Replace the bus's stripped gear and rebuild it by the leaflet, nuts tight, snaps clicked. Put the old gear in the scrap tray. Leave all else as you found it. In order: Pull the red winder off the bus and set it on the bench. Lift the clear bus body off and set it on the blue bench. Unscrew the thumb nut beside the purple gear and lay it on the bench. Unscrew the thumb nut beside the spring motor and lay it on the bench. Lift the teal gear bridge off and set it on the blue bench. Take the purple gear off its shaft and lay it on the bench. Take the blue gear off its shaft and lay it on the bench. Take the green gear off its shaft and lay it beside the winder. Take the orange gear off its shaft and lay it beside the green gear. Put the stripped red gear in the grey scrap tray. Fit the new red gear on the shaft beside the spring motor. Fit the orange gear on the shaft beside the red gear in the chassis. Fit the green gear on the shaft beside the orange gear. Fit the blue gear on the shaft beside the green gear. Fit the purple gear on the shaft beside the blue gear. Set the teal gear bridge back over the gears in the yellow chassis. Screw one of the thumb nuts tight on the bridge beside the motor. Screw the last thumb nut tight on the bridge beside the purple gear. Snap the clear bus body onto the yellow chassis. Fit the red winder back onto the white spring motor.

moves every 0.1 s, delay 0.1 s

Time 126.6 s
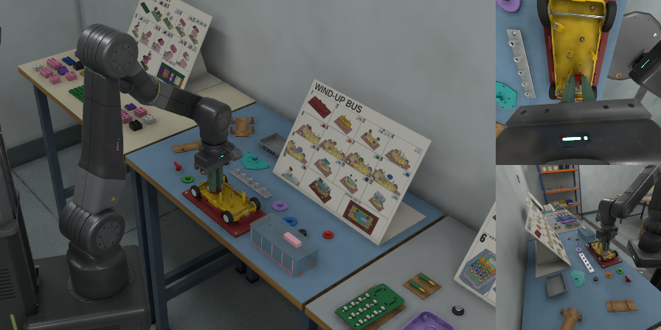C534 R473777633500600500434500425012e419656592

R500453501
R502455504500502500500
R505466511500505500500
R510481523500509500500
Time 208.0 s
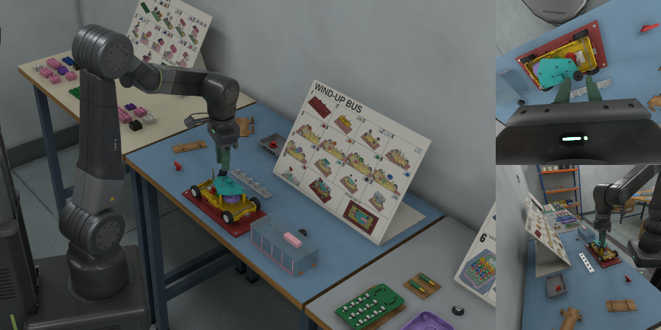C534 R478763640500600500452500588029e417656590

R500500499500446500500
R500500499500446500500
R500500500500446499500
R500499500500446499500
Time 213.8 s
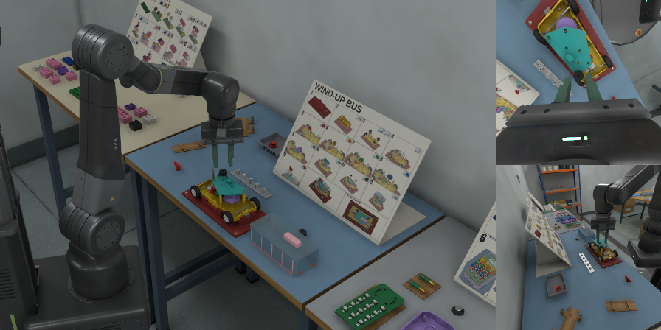C534 R478764640500600501402500478029e417656590

R500500500500447500500
R500500500500446500500
R500500499500446500500
R500499499500446500500
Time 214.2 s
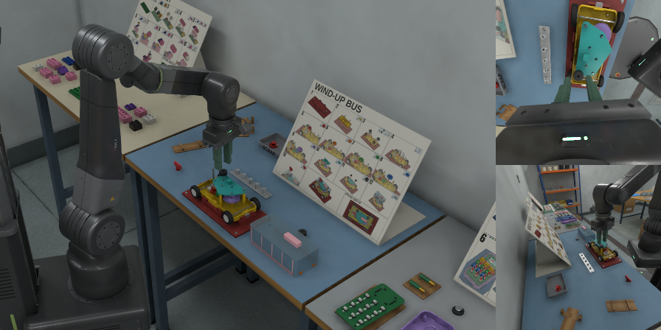C534 R478764640500600500447500415029e418656590

R500499499500446500500
R500499500501446500500
R500502500501448500500
R500512499500459499500
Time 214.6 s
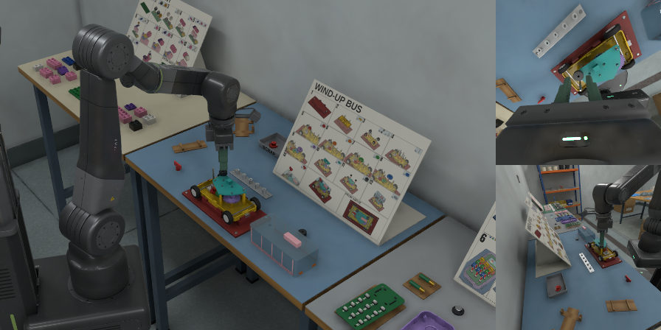C534 R478763640500600500523500403029e418656590

R499521499500472499500
R499516499500485500500
R500507500500495500471
hold
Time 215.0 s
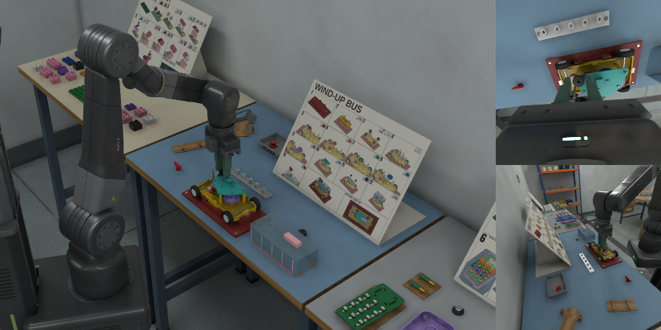C534 R478770640500600500556500417029e420657593

R499500499
hold
hold
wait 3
R499499499501519500500
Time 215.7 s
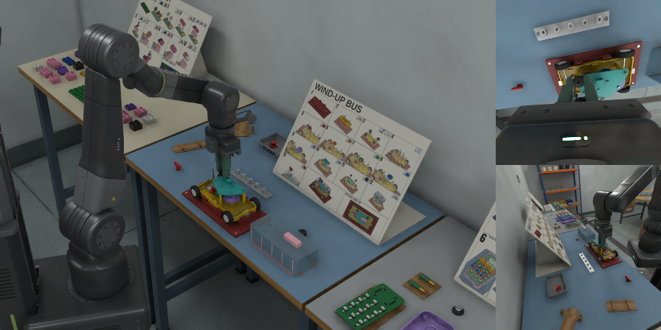C534 R479770640500600500556500417021e420657593

R500499499501539500500
R500499499500551501500
R499499499500556501500
R499499499500558500500
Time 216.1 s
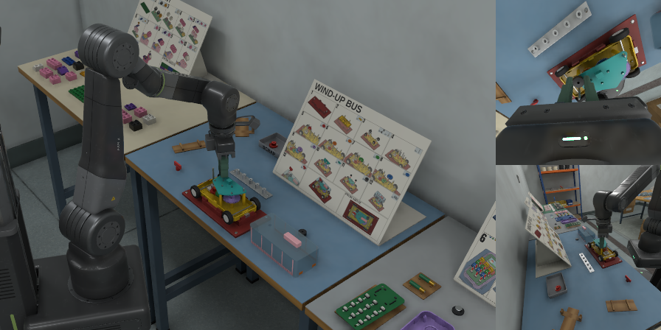C534 R479770640500600500512500401021e420657593

R499499499500558500500
R499499499500558500500
R499499500500558500500
R499499500500558500500
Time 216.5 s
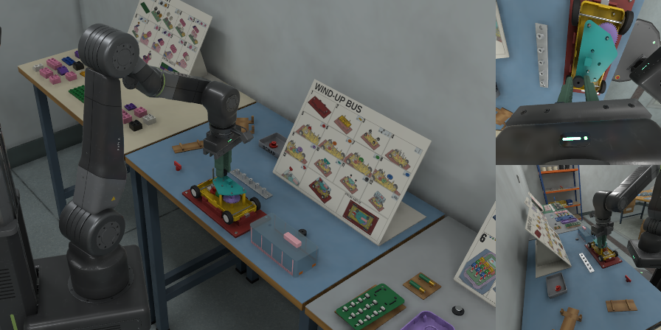C534 R479770640500600500433500426021e420657593

R499499500500558500500
R499499500500558500500
R499499500500558500500
R499499500500558500500
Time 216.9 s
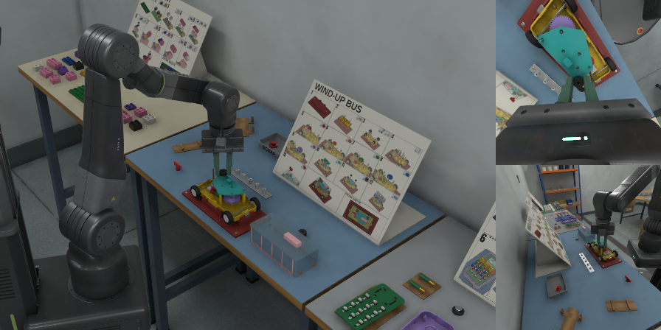C534 R478770640500600500400500502021e420657593

R499499500500559500500
R500499500500559500500
R500500500500557500500
R500499500500553500500
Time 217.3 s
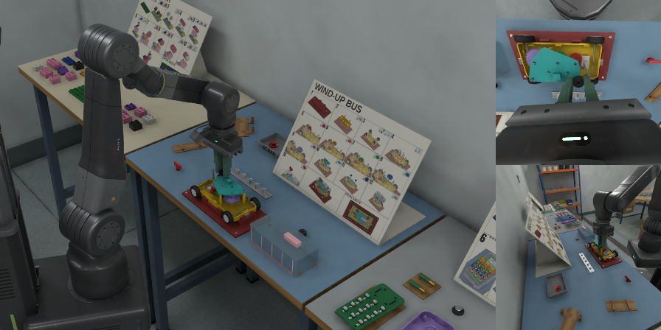C534 R478770640500600500436500577021e420657593

R500499500500547500510
R500499500500529500508
hold
hold
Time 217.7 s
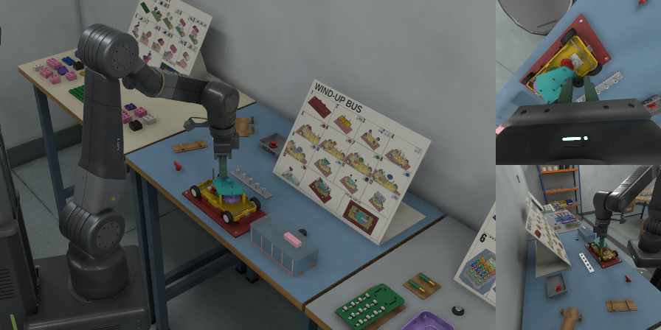C534 R478770640500600500495500600021e420657593

hold
hold
hold
hold
R500487499500481500500
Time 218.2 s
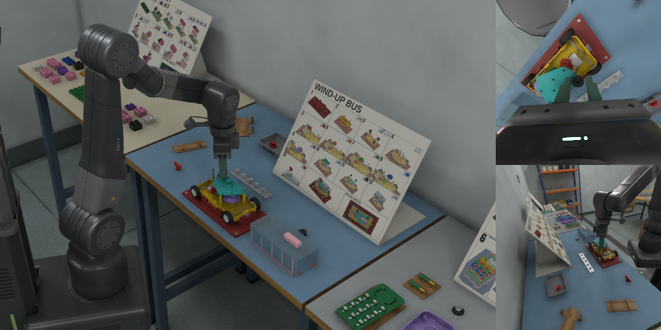C534 R478770640500600500496500600029e420657593

R500476499500462500500
R499481499500451500500
R499494500500448500500
R500499500500446500500
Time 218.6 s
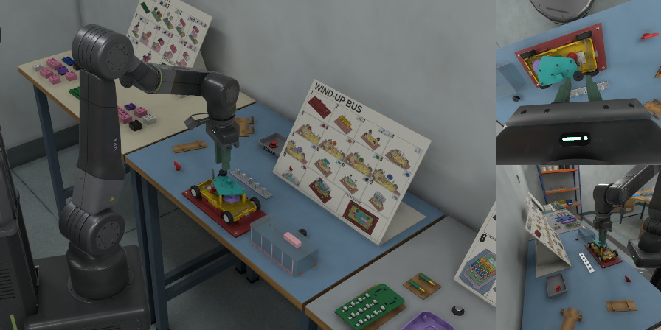C534 R478764640500600500444500583029e417656590

R500499499500446500500
R500500499500446500500
R500500500500446500500
R500500500500446500500
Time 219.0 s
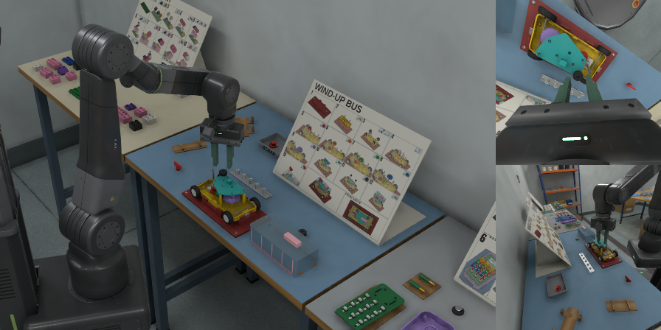C534 R478764640500600500402500518029e418656590

R500499499500447499500
R500499499501447500500
R499499499501446500500
R500500499500446500500
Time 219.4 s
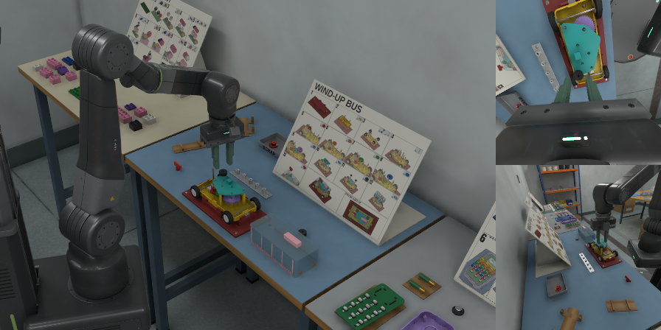C534 R478763640499600500418500443029e417656590

R500500499500446499500
R500500500500446500500
R499499500500446500500
R500499500500446500500
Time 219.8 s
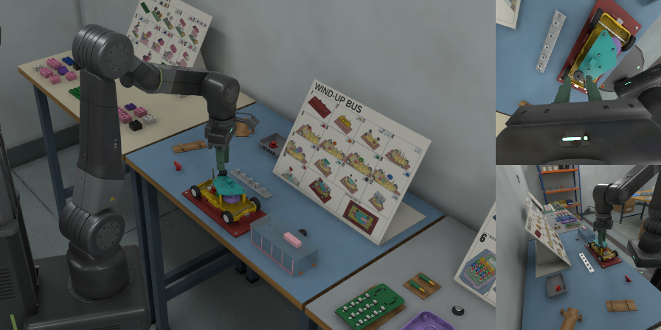C534 R478764640500600500484500401029e418656590

R500502499501448500500
R500512499501459500500
R500521499500472500500
R499517499500485500500
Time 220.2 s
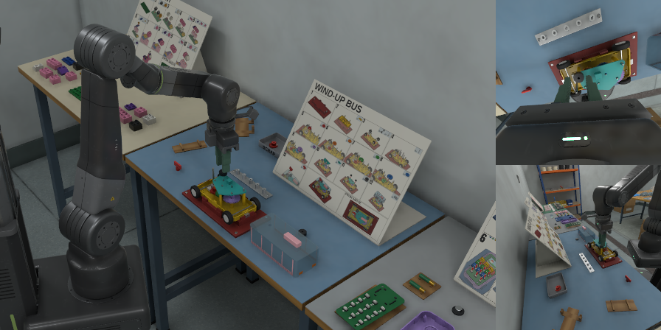C534 R478767640500600500549500413029e418656591

R499507499500495500471
hold
R500500499
hold
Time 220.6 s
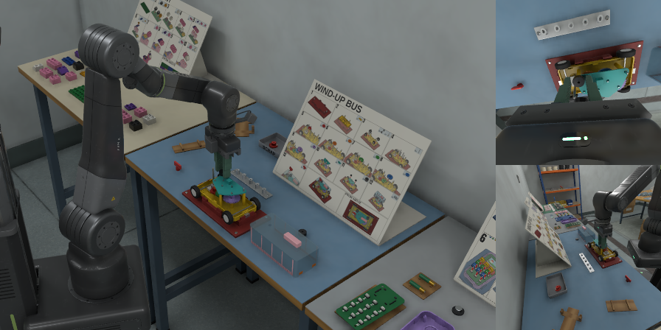C534 R478770640500600500556500417022e420657593

hold
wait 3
R500500500500519500500
R500500499500539500500
R499500499500551500500
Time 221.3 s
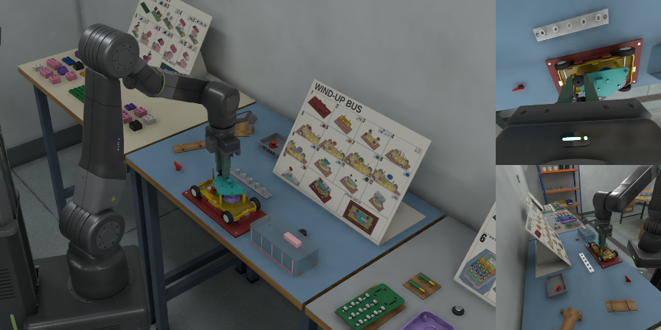C534 R478770640500600500547500412021e420657594

R499500499500556500500
R499500500500558500500
R499500500500558500500
R499500500500558500500
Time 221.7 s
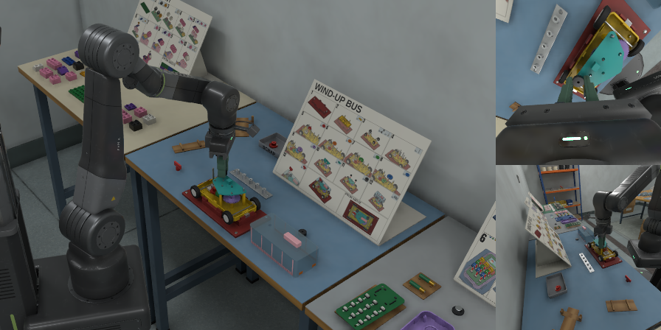C534 R478770640500600500470500405021e420657593

R499500500500558500500
R499500500500558500500
R499500500500558500500
R499500500500558501500
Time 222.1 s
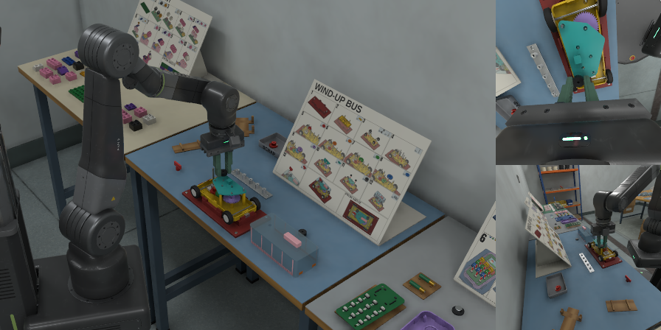C534 R478770640500600500408501460021e420657593

R499500500500558501500
R499500500500558501500
R499500500500559501500
R499500500500559501500
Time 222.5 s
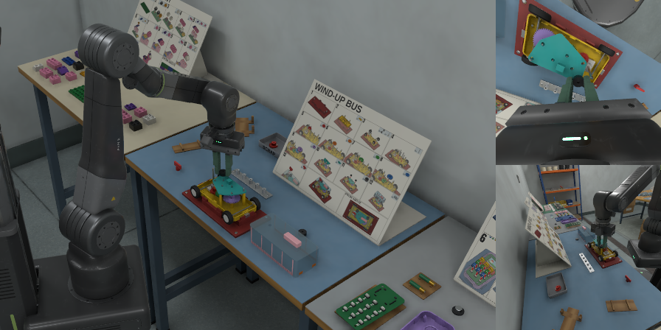C534 R478770640500600500410500543021e420657593

R500500500500557500500
R500500500500553500500
R500500500501547500510
R500500501501529500509
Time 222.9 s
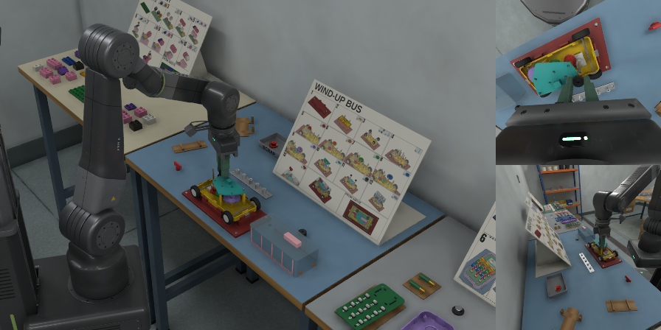C534 R479770640500600500471500596020e420657594

hold
R500500501500501500500
hold
hold
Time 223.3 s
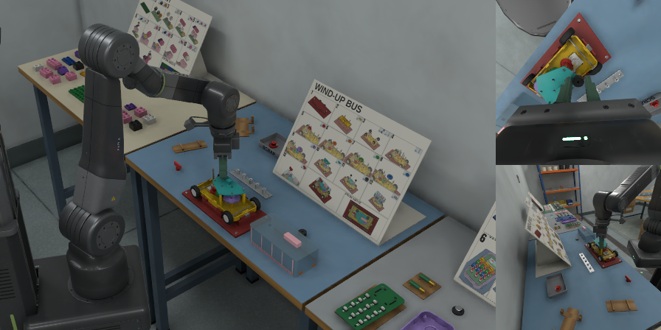C534 R479770640500600500497500600031e420657594

hold
hold
R499486498500481500500
R499475498500462500500
R499480498501451500500
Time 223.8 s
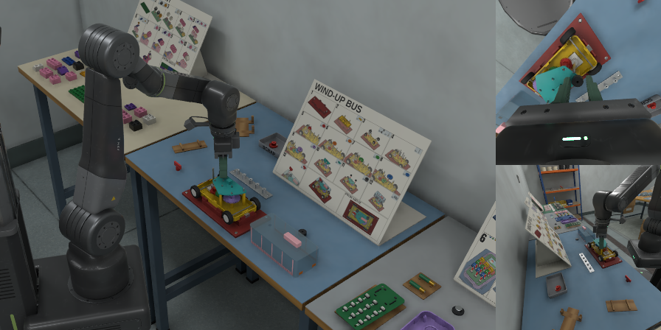C534 R478769640500600500486500599029e419656593

R500493499500448500500
R500499499500446500500
R500500500500446500500
R500500499500446500500
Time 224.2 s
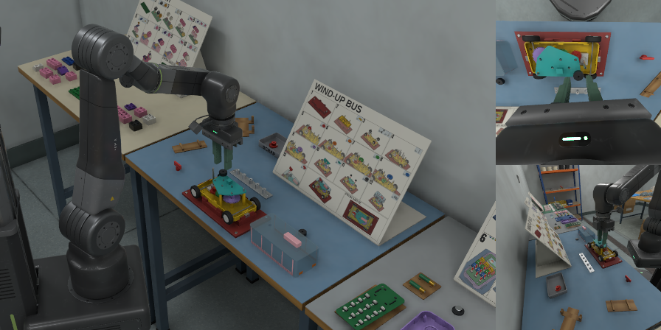C534 R478763640500600500422500563030e417656590

R500500499500446500500
R500500499500446500500
R500499500500446500500
R500499500500446500500
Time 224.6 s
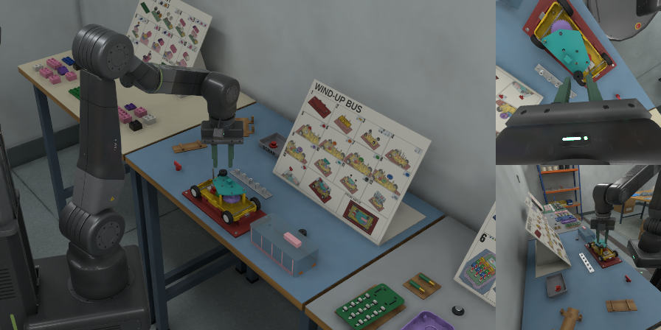C534 R478764640500600500401500488030e418656590

R499499499501447500500
R499500499501447500500
R500500499500446499500
R500500500500446499500
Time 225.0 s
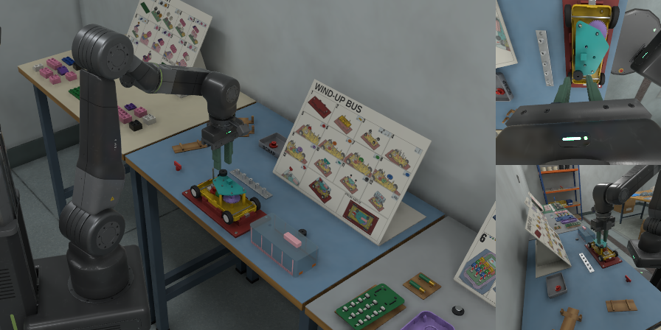C534 R478763640499600500438500421030e417656590

R500499500500446500500
R500499499500446500500
R500502499500448500500
R499512499501459500500
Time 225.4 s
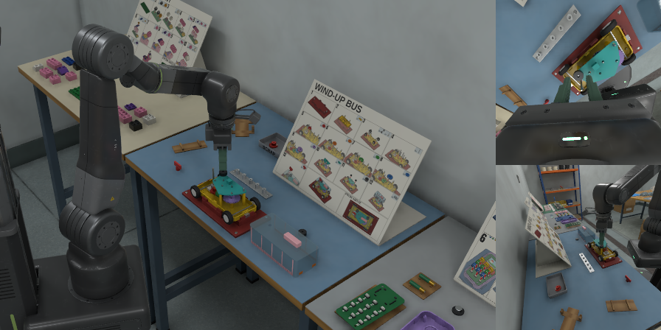C534 R478763640500600500514500401030e418656590

R499521500501472500500
R500517499500485500500
R500508499500495500471
hold
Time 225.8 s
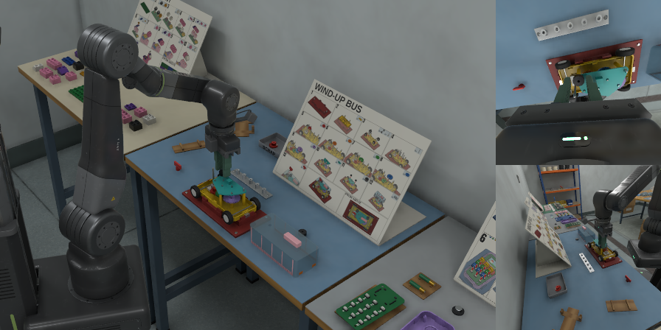C534 R478770640500600500556500417029e420657593

R499500499500500500500
hold
hold
hold
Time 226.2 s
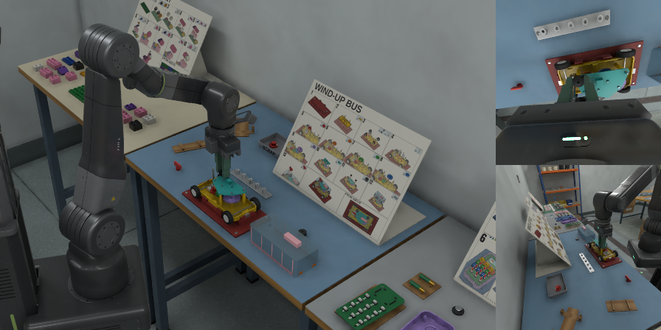C534 R478770640500600500556500417021e420657593

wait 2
R500499499500520500500
R499499499500539500500
R499499499500548500500
R499499499500550500500
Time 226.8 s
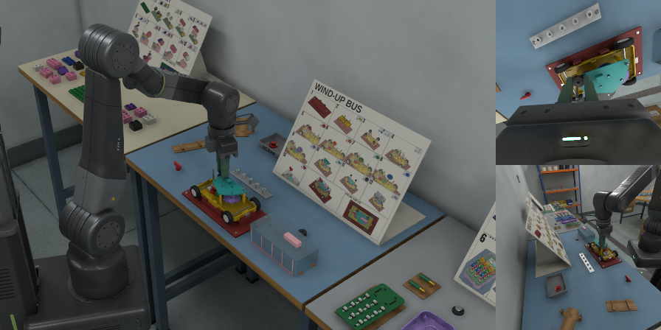C534 R478770640500600500531500405020e420657593

R499499499500550500500
R499499499500550500500
R499499499500551500500
R499499500500551500500
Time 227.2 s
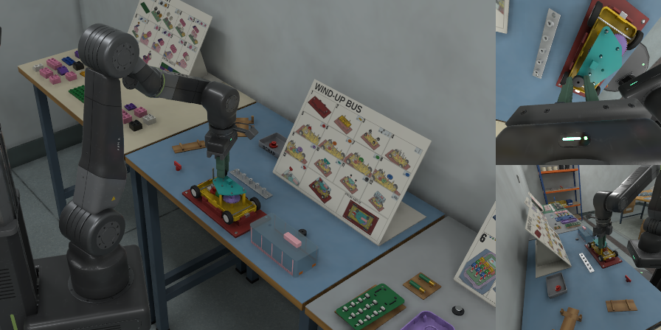C534 R478770640500600500459500409020e420657593

R499499500500551500500
R499499500500551500500
R500499500500551500500
R500499500500550500500
